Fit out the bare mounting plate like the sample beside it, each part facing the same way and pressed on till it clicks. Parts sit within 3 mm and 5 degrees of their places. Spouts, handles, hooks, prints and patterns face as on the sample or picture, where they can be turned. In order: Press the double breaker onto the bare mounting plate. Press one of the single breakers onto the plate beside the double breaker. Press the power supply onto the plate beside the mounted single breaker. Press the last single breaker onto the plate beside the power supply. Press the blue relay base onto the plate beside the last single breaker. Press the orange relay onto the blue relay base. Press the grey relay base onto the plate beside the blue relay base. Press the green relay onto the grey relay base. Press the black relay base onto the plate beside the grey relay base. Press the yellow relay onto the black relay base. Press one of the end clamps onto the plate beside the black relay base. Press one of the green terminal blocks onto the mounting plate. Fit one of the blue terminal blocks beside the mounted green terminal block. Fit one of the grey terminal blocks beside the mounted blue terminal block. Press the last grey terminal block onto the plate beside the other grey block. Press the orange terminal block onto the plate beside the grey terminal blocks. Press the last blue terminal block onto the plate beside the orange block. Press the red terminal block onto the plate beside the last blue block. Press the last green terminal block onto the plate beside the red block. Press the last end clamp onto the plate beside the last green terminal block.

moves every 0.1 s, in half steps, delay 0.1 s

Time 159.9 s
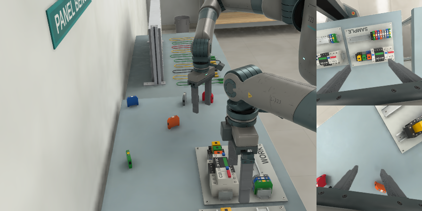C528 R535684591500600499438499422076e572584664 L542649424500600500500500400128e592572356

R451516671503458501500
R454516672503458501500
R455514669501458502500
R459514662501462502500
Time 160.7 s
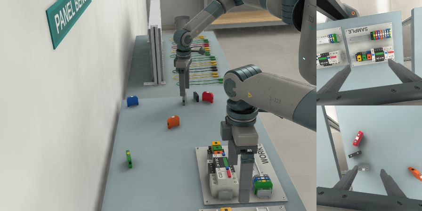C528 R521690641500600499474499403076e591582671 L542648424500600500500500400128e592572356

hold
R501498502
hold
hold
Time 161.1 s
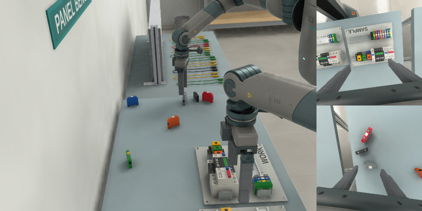C528 R520690644500600500476500403076e591582671 L542649424500600500500500400128e592572356

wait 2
R503498495
hold
R503498495500498500500
hold
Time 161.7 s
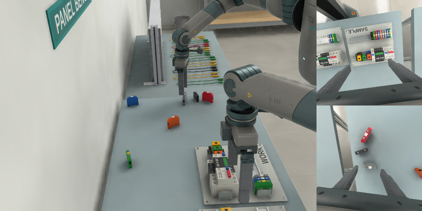C528 R521691644500600500477500403076e591582671 L542649424500600500500500400128e592572356

hold
hold
R501516497
R499534498500498500500
R499554498e463510489
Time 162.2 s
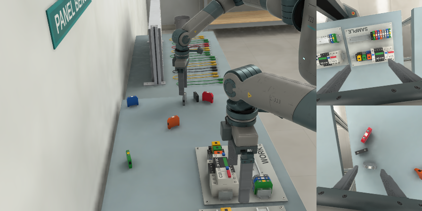C528 R520692644500600500477500403076e589583671 L542648424500600500500500400128e592572356

R501562497e460510485
R502556499500498500500
R502542499
R504524499
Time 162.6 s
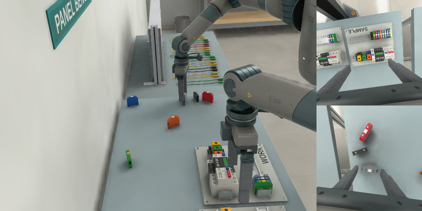C528 R520701644500600500479500402076e584584669 L542649424500600500500500400128e592572356

R502510499
hold
hold
hold
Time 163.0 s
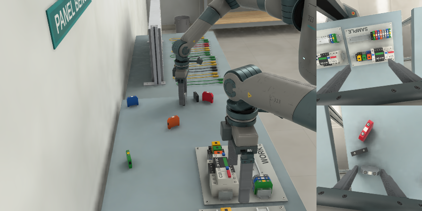C528 R520704644500600500479500402076e583585669 L542649424500600500500500400128e592572356

R501498497500500500460
R501498497500500500460
R503498497500500500460
R504498499500500500490
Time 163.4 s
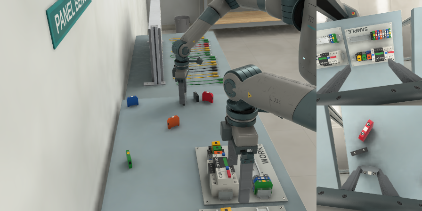C528 R520704644500600500479500402054e583585669 L542649424500600500500500400128e592572356

R504494499500500500490
R503478497500500500490
R503460491500502500500
R506442467503508501500
R512434438502516499500
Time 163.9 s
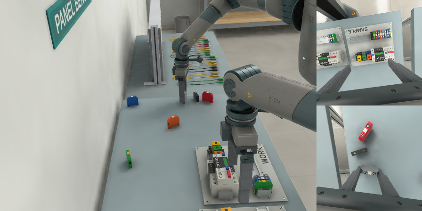C528 R520699642500600500478500403054e585584670 L542649424500600500500500400128e592572356

R520434397500526500500
R528438363500534500500
R535448340500538500500
R539456330500540500500e435502474
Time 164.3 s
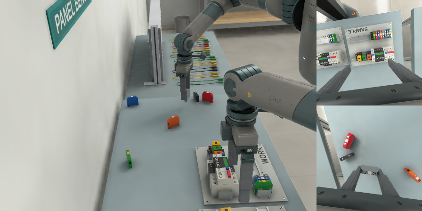C528 R524689624500600501462501407054e584583669 L542648424500600500500500400128e592572356

R543464329497542499500e420500465
R544468329498544501500
R549470331498544501500
R553474330500544500500
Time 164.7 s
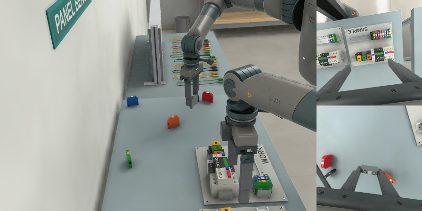C528 R530684596500600501442500419054e570583663 L542648424500600500500500400128e592572356

R555474329497542499500
R557474329497542499500e369524399
R562474330497544499500e367524385
R564474331500544500500
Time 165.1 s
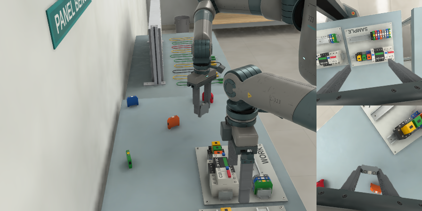C528 R537681572500600500426500432054e556586653 L542649424500600500500500400128e592572356

R566474330500544500500
R568476330500544500500e375542323
R572478330498544501500e389544308
R575480332498544501500e405544297
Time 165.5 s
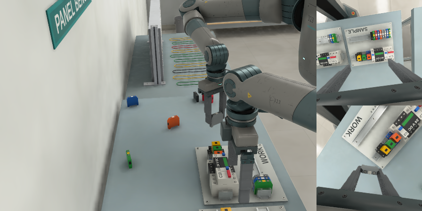C528 R547677545500600501412500452054e534592630 L542649424500600500500500400128e592572356

R579482330498542501500e422548288
R581488332497542499500e444550283
R585500331497542499500
R586514332498542501500
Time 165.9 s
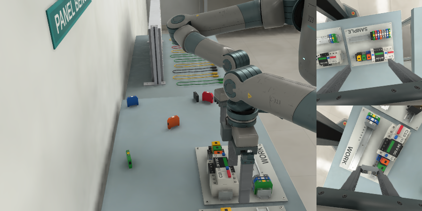C528 R560675514500600501403500477054e518601587 L542649424500600500500500400128e592572356

R583538346498540501500
R574558363498536501500
R555576403498526501500
R536586440498516501500
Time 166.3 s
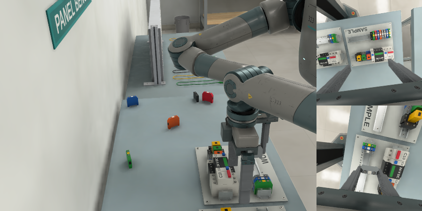C528 R572683491500600501400500497054e521615557 L542649423500600500500500400128e592572356

R517588476e526556483
R506580494e518544505
R501554502
R501530502
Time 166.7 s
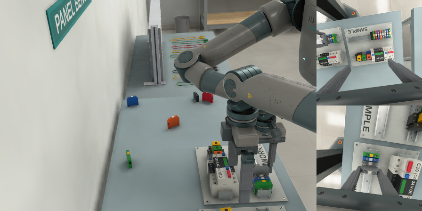C528 R574696487500600501400500500054e525623555 L542649424500600500500500400128e592572356

hold
hold
hold
R501498504
hold
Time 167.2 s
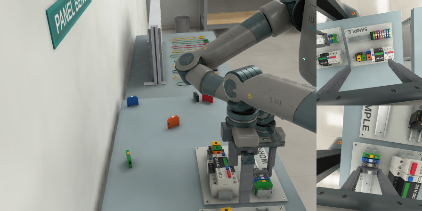C528 R574697487500600500400500500054e525624555 L542649424500600500500500400128e592572356

hold
R502498506
R500498506
hold
hold
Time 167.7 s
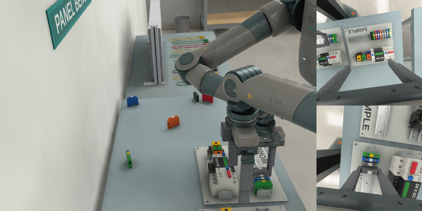C528 R574697488500600500400500500054e525624556 L542649424500600500500500400128e592572356

hold
R503496503
R503494501498500501500
R504490501
R504492501496500499500
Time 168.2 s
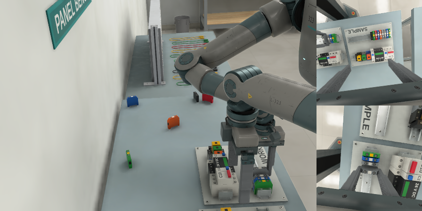C528 R574697488500600500400500500054e525623556 L542649424500600500500500400128e592572356

R503500497
R502510493
R501518491
R502520493
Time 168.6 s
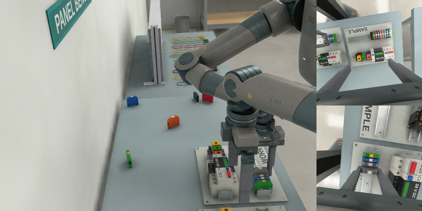C528 R574697487500600499400500500054e525624556 L542649424500600500500500400128e592572356

R503522497
R502526499
R503534501
R501538504
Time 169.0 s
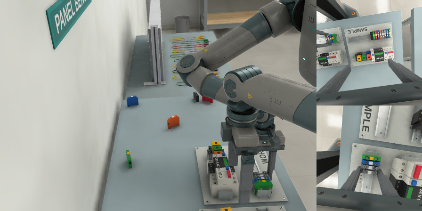C528 R575701486500600498400500500054e526626556 L542649424500600500500500400128e592572356

R501540504
R501536504
R501522504
R501508504
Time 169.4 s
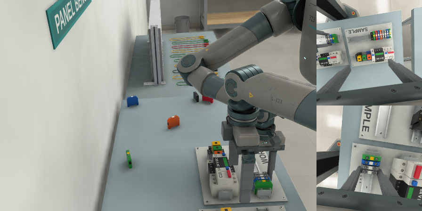C528 R575701486500600498400500500054e526626557 L542649424500600500500500400128e592572356

R501504504
hold
hold
hold
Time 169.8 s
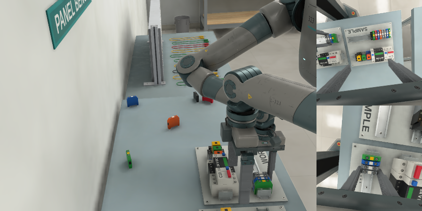C528 R575701486500600498400500500054e526627556 L542649424500600500500500400128e592572356

hold
hold
R501502502502500499522
R501500502
R501496502
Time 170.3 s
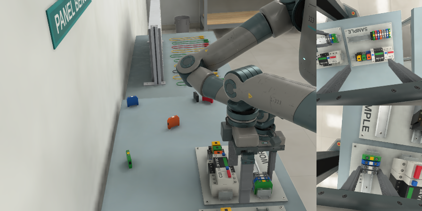C528 R574701486500600498400500500076e527627556 L542649424500600500500500400128e592572356

R501488504
R503466503
R501440504
R501410504e477444486
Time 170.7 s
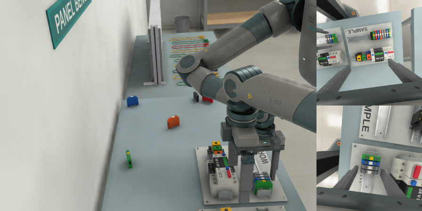C528 R574698486500600499400500500076e526624556 L542649424500600500500500400128e592572356

R495396510
R481400533501496502500
R461418563500490500500
R437444600502484499500
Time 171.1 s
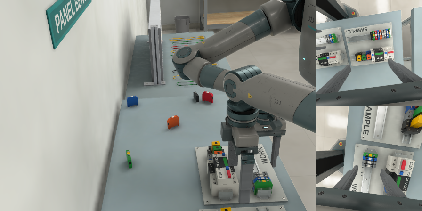C528 R573683488500600499400500499076e521614558 L542649424500600500500500400128e592572356

R418468626502480499500
R407488643502478499500
R403502650500478500500e512444704
R403510652500478500500
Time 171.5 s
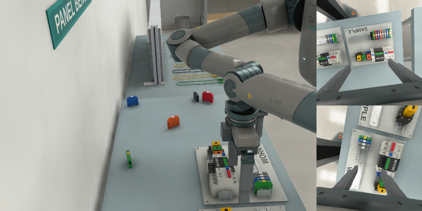C528 R560678508500600499401500488076e519605586 L542649424500600500500500400128e592572356

R401514651501478502500
R401516651503476501500
R399518651503476501500
R401520653503476501500e577456658
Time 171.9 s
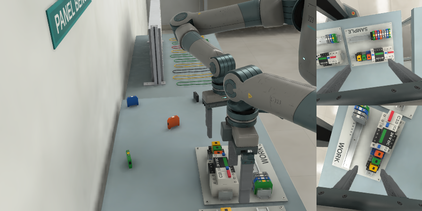C528 R544680532500600499403500476076e527597617 L542649424500600500500500400128e592572356

R401522653500478500500e583458642
R401522651501478502500e583464625
R401522651501476502500e579468603
R401522651501476502500
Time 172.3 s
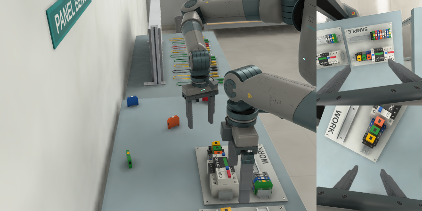C528 R528684556500600499407500464076e541591639 L542649424500600500500500400128e592572356

R400522649501476502500
R407520643501478502500
R415520630503480501500
R436518598503484501500
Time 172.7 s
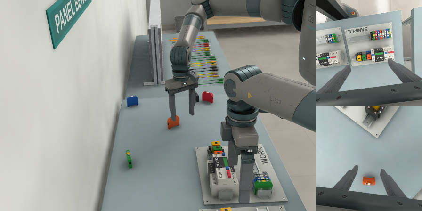C528 R512688580500600499412500452076e552588650 L542649424500600500500500400128e592572356

R459516563
R481510531
R493504513
hold
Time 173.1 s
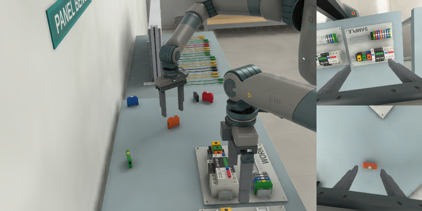C528 R505690590500600500415500447076e554589651 L542649424500600500500500400128e592572356

hold
hold
R502498499500498500500
R502502499
R501516497
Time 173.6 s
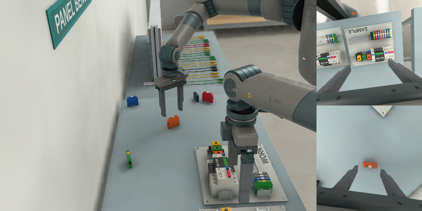C528 R505691591500600500415500447076e554589651 L542649424500600500500500400128e592572356

R503536497e485510486
R503554497
R504562499
R502556499
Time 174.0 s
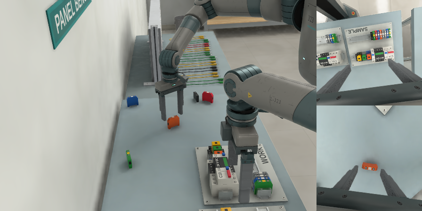C528 R505698590500600500416500446076e552591649 L542649424500600500500500400128e592572356

R502544499
R502526499
hold
hold
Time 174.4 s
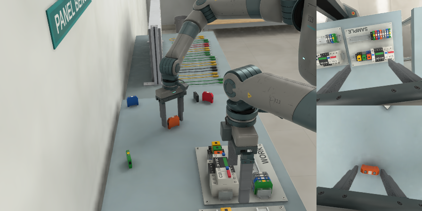C528 R505704590500600500416500446076e551594648 L542649424500600500500500400128e592572356

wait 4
R503498497
hold
hold
hold
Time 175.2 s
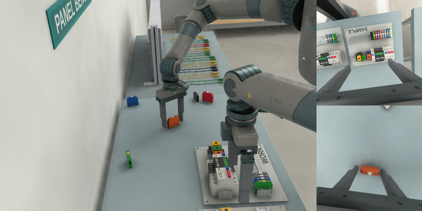C528 R505704590500600500416500446076e551594648 L542649424500600500500500400128e592572356

hold
R502498499500500500460
R502498499500500500460
R502498499500500500460
R502498499500500500490
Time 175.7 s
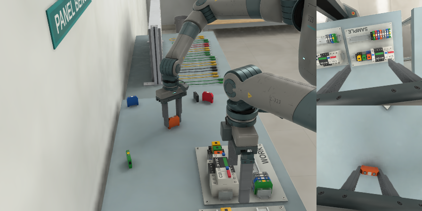C528 R505704590500600500416500446054e551594648 L542649424500600500500500400128e592572356

R502488499500500500490
R503470497500500500490
R514452483500504500500
R531440459500508500500
R554434426500512500500
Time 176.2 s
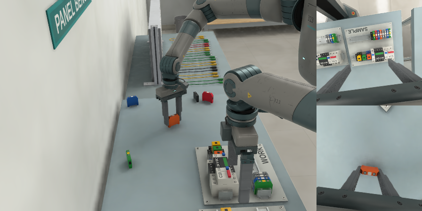C528 R506699588500600500415500447054e551592649 L542649424500600500500500400128e592572356

R578434394500516500500e472488477
R593436370500520500500e456496459
R602440359500524500500e439498440
R607444353499524498500
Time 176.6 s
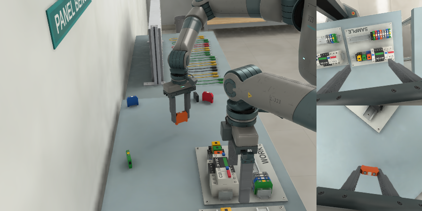C528 R517689572499600500411500455054e546590644 L542649424500600500500500400128e592572356

R609448352499524498500
R609450352499524498500
R609456354499524498500
R607460355500524500500e414528349
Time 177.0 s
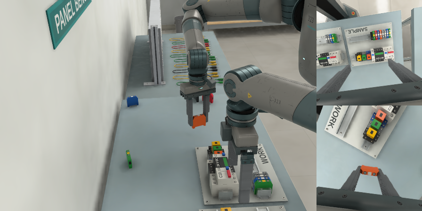C528 R534681548500600500405500468054e533593627 L542649424500600500500500400128e592572356

R607466355500526500500e419532330
R607470353498526501500e428530313
R609476352497526499500
R609486352497524499500
